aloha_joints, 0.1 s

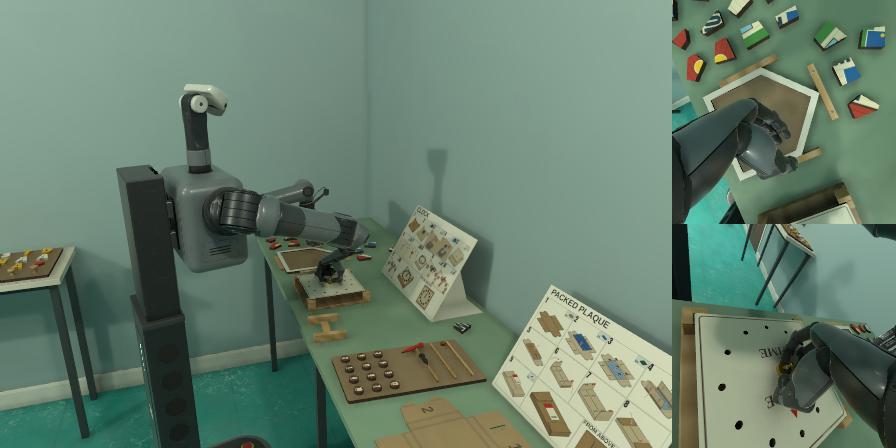R joints 70 17 -79 65 111 -63 -73, 502 102 40, -2 -4 -100, -55 83 -2, 7, tips 17 29 106, 25 61 107, 6 44 72, -13 40 64. L joints 24 46 -13 87 56 -92 104, 600 355 108, 9 -71 -70, -8 -70 70, 29, tips 17 -24 124, 26 -69 125, 6 -70 125, -15 -70 121. Torso joints 707. Base. Camera -291 -1381 830, 46 83 -32, 87 -49 -2
[0.414, 0.804, -0.222, 1.510, 0.979, -1.611, 1.815, 0.30, 0.017, -0.024, 0.124, 0.026, -0.069, 0.125, 0.006, -0.070, 0.125, -0.015, -0.070, 0.121, 1.219, 0.290, -1.385, 1.141, 1.937, -1.104, -1.273, 0.07, 0.017, 0.029, 0.106, 0.025, 0.061, 0.107, 0.006, 0.044, 0.072, -0.013, 0.040, 0.064, 0.707, 0.000, 0.000, 0.000]

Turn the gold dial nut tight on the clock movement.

[0.413, 0.805, -0.221, 1.511, 0.979, -1.611, 1.815, 0.30, 0.017, -0.024, 0.124, 0.026, -0.070, 0.125, 0.006, -0.070, 0.124, -0.015, -0.070, 0.121, 1.215, 0.449, -1.476, 1.405, 1.813, -0.784, -0.803, 0.00, 0.018, 0.034, 0.105, 0.025, 0.057, 0.106, 0.006, 0.044, 0.069, -0.013, 0.040, 0.061, 0.706, 0.000, 0.000, 0.000]
